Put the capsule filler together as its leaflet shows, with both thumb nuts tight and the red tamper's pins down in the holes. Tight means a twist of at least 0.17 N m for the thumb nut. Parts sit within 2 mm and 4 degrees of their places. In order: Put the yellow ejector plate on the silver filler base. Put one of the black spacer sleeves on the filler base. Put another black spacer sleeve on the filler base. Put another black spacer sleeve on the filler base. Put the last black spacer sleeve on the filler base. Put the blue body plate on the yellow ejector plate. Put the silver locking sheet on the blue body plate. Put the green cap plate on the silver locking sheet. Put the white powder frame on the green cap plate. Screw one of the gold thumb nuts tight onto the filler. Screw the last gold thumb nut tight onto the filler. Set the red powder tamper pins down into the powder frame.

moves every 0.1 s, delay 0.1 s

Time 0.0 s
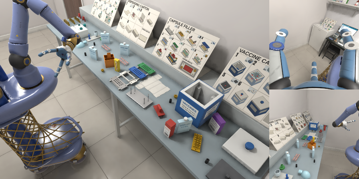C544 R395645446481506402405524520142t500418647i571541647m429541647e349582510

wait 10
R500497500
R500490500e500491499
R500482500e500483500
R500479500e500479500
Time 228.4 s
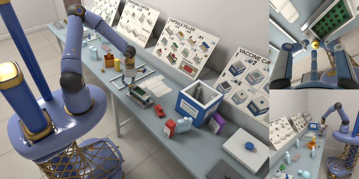C544 R493704470500600499467499406032t500476647i521514647m480512647e431588476

R500499499501448499500i498498499
R500499499500449499500
R500500500500449499500i497498499e510489487
R501500500500449499500
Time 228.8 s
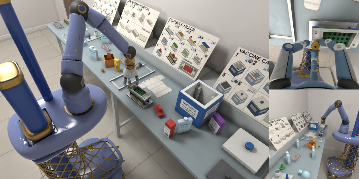C544 R493704470500600500544500410029t500478647i520512647m481511647e437582469

R501500500500449499500
R500499500500450500500
R500499500499449500500
R501500500499449499500
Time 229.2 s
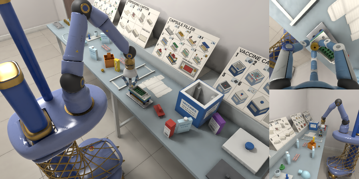C544 R493704470500600500594500467029t500478647i519512647m480511647e442578462

R501500499500450499500
R500499499500449500500
R500499500500449500500
R500500500500449499500e508497490
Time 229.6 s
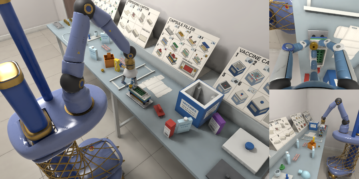C544 R493704470500600500590500543029t500478647i519512647m481511647e447575456

R501500499499450499500
R500500499499450500500
R501500500499450500500
R501500500499449499500
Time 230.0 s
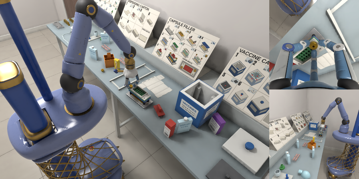C544 R493704470500600500534500594029t500478647i519512647m481511647e450574451

R500499500500449499500
R500499499500449500500
R500500499499454500500
R500500500499472500500
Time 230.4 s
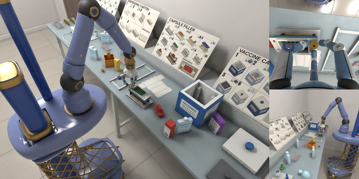C544 R493704470500600500459500591029t500478647i519512647m481511647e454573446

R500500500500490500500
hold
hold
Rt500503500i497498500m503498500
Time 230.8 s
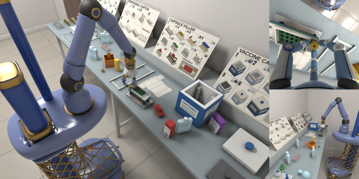C544 R493704470500600500444500583029t500478647i519512647m481511647e455573446

R500500500500501500500t500506500i495497500m505497500
Rm505497500
R500500501500501500500t500506500i495497500m505497500
Rt500508496i490494494m510495494
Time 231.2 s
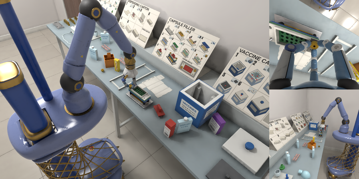C544 R493704470500600500445500583021t500482648i517510648m485508648e454573446

R500502500500501500500t500514492i481489488m518490488
R500504500500502500500t500518489i477487484m522488485
R500505500500505500500t500515492i480489488m518490489
R500505500500521500500t500520489i474485482m523488484
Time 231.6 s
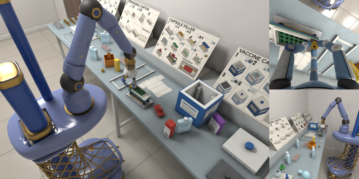C544 R493705470500600500448500586017t500483646i516509646m486507645e455573447

R499504501500538500500t500523487i471483479m527486481e493503512
R499504501501546501500t500525485i468482476m530484478e492504514
R499504501501548501500
R499504501500548501500m530486478
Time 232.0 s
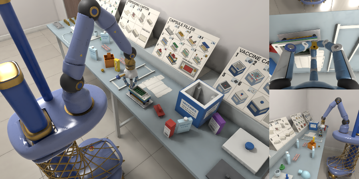C544 R493705470500600500509500600016t500484646i515509646m486506645e451574451

R499504502500548501500i469481476
R499504502501547500500
R498503503501547500500
R498503503500547501500
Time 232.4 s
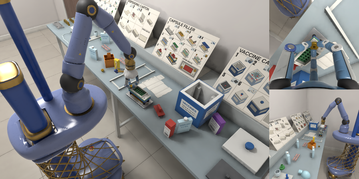C544 R493705470500600500572500569016t500484646i514509645m486506645e448575455

R499504503500548501500e491507517
R499504503501548500500e490507517
R499503504501547500500
R499504504500547501500i471479476m532488477
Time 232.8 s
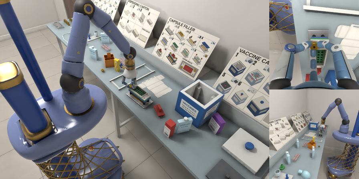C544 R493705470500600500600500504016t500484645i513510645m485506645e444577461

R499504504500546501500
R499503503501542501500
R499503503501536500500
R500504503500533500500e492509514
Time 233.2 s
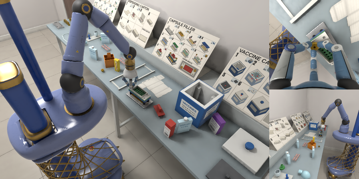C544 R493705470500600500583500445016t500485645i514510645m485507645e440580466

R500504503500533501500e492510514
R499503503501533501500i472477477m533488478e493509512
R500503503501533501500
R500504503500533501500
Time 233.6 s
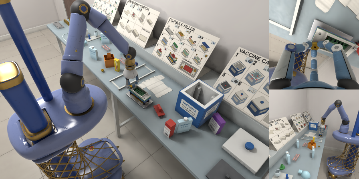C544 R493705470500600500547500412016t500485645i516509646m487509645e437583471

R500504503500533500500i469479476m531485478
R500504503500533500500
R500504503500533501500
R501504502500533501500t500522487i467481475m528483479
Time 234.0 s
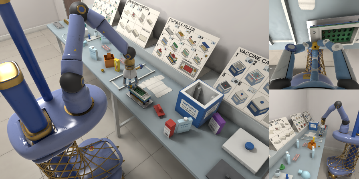C544 R493705470500600499499499400017t500486645i518508646m489510645e433586475

R501504502501533501500
R500504502501533501500e494512512
R500504502500531501500i465482475m526482480
R500504502500519501500
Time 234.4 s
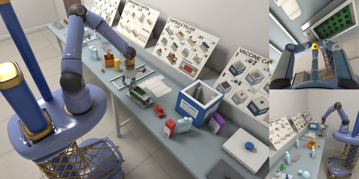C544 R493705470500600500452500412016t500486645i519508646m490510645e430591479

hold
Rt501522487i464483475
R500504501500501500500
hold
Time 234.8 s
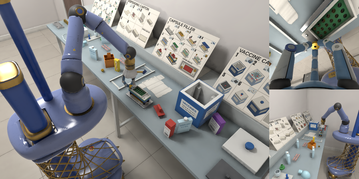C544 R493705470501600499447500415016t500486645i518508646m489509645e430591479

hold
R499504501501510501500t501522486i464484474
R499504501501520501500
R499504501500523501500t501522486m525482480
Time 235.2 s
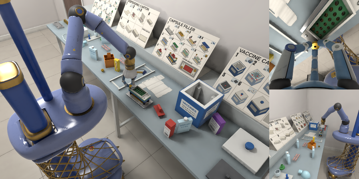C544 R493705470501600500435500424016t500485645i518509646m489509645e429592480

R499504501500524501500t501522486
R499504501500524501500t501523486m526483480
R498504501501524501500t501523487
R498504501501524501500t501523487m527485481e496510508
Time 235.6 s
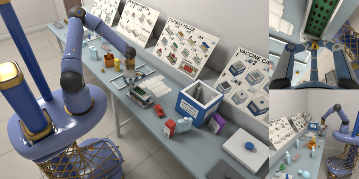C544 R494705470501600500412500452016t500485645i517509645m488507645e428595482

R498504501500524501500t501523486
R498504502500524501500t501524486
R497504502500524501500t502524486
R497504501500524501500t502524486
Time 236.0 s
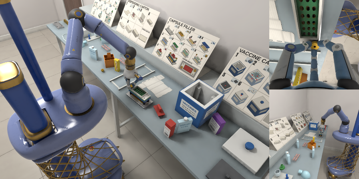C544 R494705470501600499401501486016t500484645i516509645m488507645e426598485

R497504501500524501500t502524486m527486481
R497504502500524501500t502524486
R496504502500522501500t502524486e494518511
R496504502501514501500t502524486e494518511
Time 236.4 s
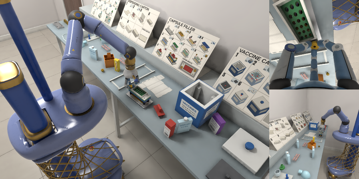C544 R494705470501600499402501521016t500484645i516509645m488506645e424603488

Rt502525485
Rt502525485m526487482
Rt502525485
Rt501519490i472487483m520490487
R496502502t500507497i490495496m507496497
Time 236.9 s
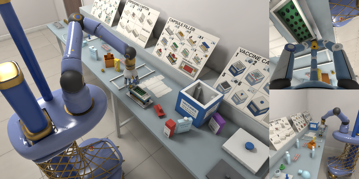C544 R494705470501600500403501525016t500483645i516508645m488506645e423604489

R496500502t500499500i500500501m500501500
R497499501500499501500i501501500m499501500
R498498501500495501500t500500499i501502500m499502500
R498499501500477500500
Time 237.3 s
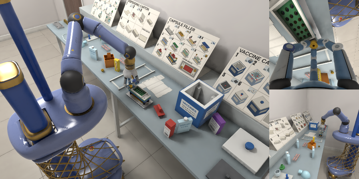C544 R493704470500600500402501522022t500479647i519508646m486507645e423604489

R499499500500457500500e504488493
R500499500500449500500t500503499
R500500500500448499500
R500500500501447499500t500503499i500499499e507484489
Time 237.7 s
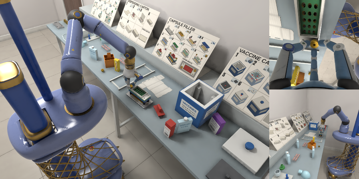C544 R493704470500600499412500453023t500480646i519512646m486508645e425597485

R500500500500447499500i499497499
R501500500500447499500t500500499
R501499500500447499500t500499500i498496498
R501499500500447499500e509486486
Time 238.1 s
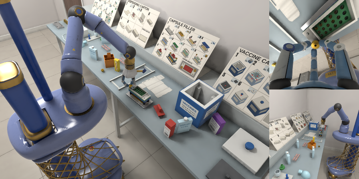C544 R493704470500600500473500404023t500481645i520512646m485508645e429590479

R501499501500447499500i497495498
R500500500500448500500m501500499
R500500500500448500500
R501500500500447499500i497497499e511488485
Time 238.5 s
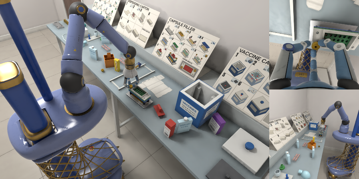C544 R493704471500600500551500414023t500481645i519509645m483507646e434584472

R501499499500447499500m504501499
R501499499500447499500m506502498
R502500500500448499500i499500500
R502500500500448499500i500501500m507503498e511492487
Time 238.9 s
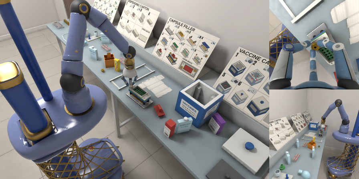C544 R493704470500600500597500477023t500481645i518507645m481506646e439579465

R502499501500448500500i501502501m508503498
R501499501500447500500i501502501m509503498
R501500501500447499500m510502497
R500500500499448499500i499500500m510501497
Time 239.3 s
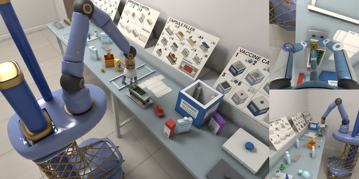C544 R493704470500600500584500555023t500480645i518509645m484509645e445576459

R500500501499452500500t500501500
R499500501500469500500
R499500500500489500500t500502500m507498498
Rt500503499m506498498
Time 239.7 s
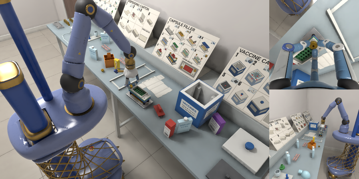C544 R493704470500600500549500587022t500479646i517509645m487510645e447575455

Rm505497498
Rt500503499
R499501500t500499500i498500501m498499501
R499501498m497500501
R499502497i497500501m497500501
R500501498500502500500i500501500
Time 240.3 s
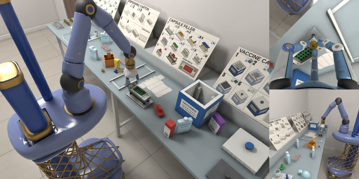C544 R493704470500600500549500587023t500479646i516509646m485510646e447575455

R500501499t500508497i489494494m510493495
Rt500518491i477487485m522486486
R500502500500501501500t500525486i468482475m531481476
R500504499500502500500i469483476
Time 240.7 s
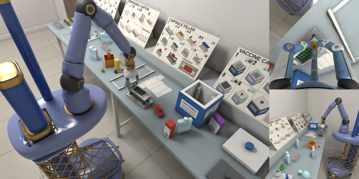C544 R493705470500600500551500586018t500483644i515508645m486509645e448575455

R500505499500507500500i469484478
R500505499500517501500t500521488i469485478e497505509
R500504500500526501500e495506511
R500504500500529500500i468487478e496505511
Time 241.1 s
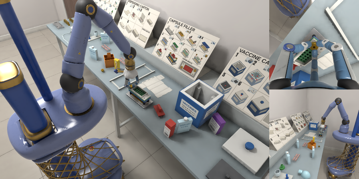C544 R493705470500600500566500576017t500483644i516506645m487510645e446576458

R500504500500530500500e496505510
R500504500500530501500e496505510
R499504500500530501500
R499504500500530501500
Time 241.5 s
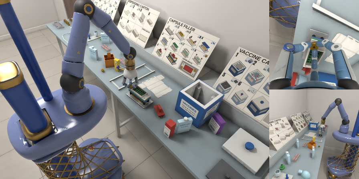C544 R493705470500600500592500539017t500483644i515506645m487509645e444577461

R499504500500530500500
R499504500500530500500i468488478m528481478
R499504500500530501500
R499504500500530501500e495508512
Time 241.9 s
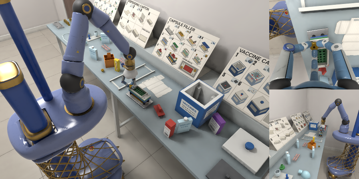C544 R493705470500600500600500495017t500484644i515507645m487509645e441579464

R499504500500529501500e494508513
R499504500500530501500e495508511
R499504500500526500500i467488478m528480478e496507509
R499504501500513500500e498504506
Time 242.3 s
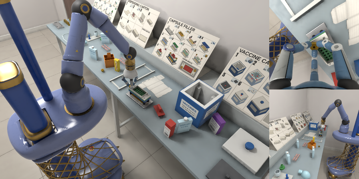C544 R494705470500600500588500453017t500484644i515507645m487509645e438581468

Re501503503
hold
hold
R499504500500511500500
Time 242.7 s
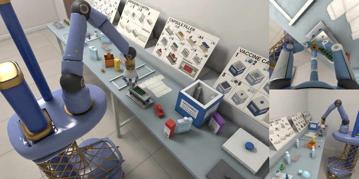C544 R494705470501600500585499448017t500483644i514508645m486508645e438582469

R499504500500522501500
R498505500501525501500i468488478m530482477
R498505500501525501500
R498504500500525501500
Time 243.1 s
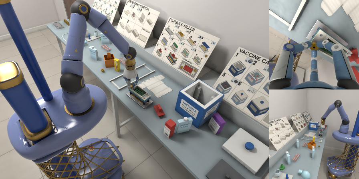C544 R494705470501600501566500425017t500483644i514508645m486509645e436583471

R498504501500525501500e494510512
R498505501500525500500
R498505501500525500500
R498504501500526501500
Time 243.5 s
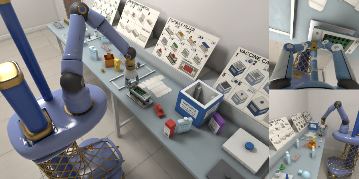C544 R494705470501600500529500404017t500484644i514508645m486509645e433586475

R498504501500526501500
R498505501500525501500
R498505501500525501500
R498505501500525501500
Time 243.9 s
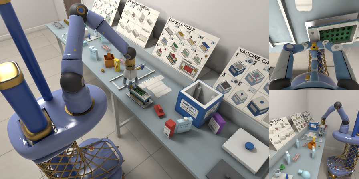C544 R494705469501600500496500400017t500484644i514508645m486509645e431589478

R498505501500525500500e495510509
R498505501500525500500e494511510
R497505501501525501500e496510509
R498505501501525501500
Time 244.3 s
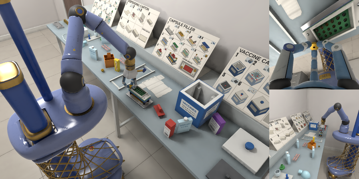C544 R494705469501600500459500409017t500484644i514508645m486509645e429593481

R497505501500524501500
R497505501500515501500
hold
R498505501500501500500
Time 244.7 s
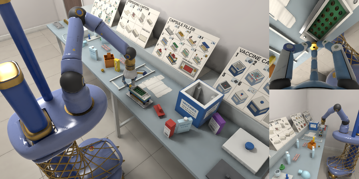C544 R494705469501600500436501423017t500483644i514508645m486509645e428594482

hold
R497505502500502500500
R497505502500511501500
R497505501500521501500t500520489i467489478m530483477
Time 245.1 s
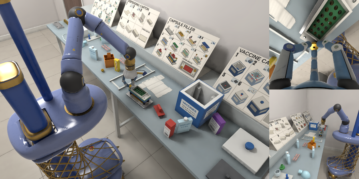C544 R494705469501600500433501426017t500483644i515508645m486509645e428595483

R497505502500525501500
R497505502500526501500
R497505501500526501500e496512508
R497505502500526501500e495512508
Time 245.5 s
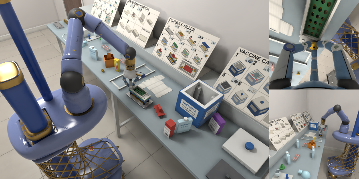C544 R494705469501600500411501455017t500483644i514508645m486509645e426598485

R497505502500526501500e496511507
R498505502500526501500i467490478m530482476e497510507
R497505502500527501500e496510507
R497505502500526501500
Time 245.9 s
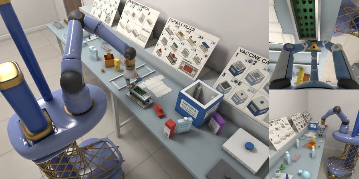C544 R494705469501600499400501493017t500483644i514508645m486508644e424602487

R498505502500523501500
R497505501500520501500m530483477e495517509
R497505501500517501500e486547523
R497505502e487545521
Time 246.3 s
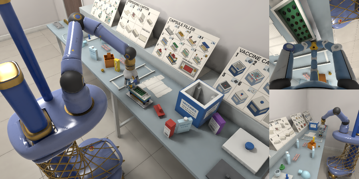C544 R494705469501600500403501526017t500482644i513508644m486508645e421612493

R498505502500502500500t500522488i472484479m530484478e495521508
R498505502
hold
Rt500517492i478490486m522488486
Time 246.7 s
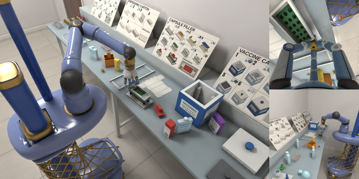C544 R494705469501600499405502531017t500482645i514506644m486507644e419616494

R498503502t500505498i493497497m507496497
R498501502t500499500i500501500m499500500
R498500501500499501500
R499499501500493501500t500502499
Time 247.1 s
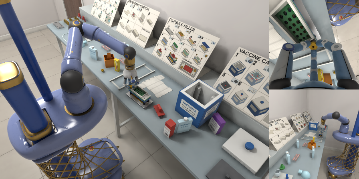C544 R493705469501600499405501530021t500479645i516506645m485507645e419616494

R499499501500475500500m501500500
R499500501500456499500e500492497
R499500501500448499500t500504499i498499500m502500500
R500500501500447499500t500505498i498499499
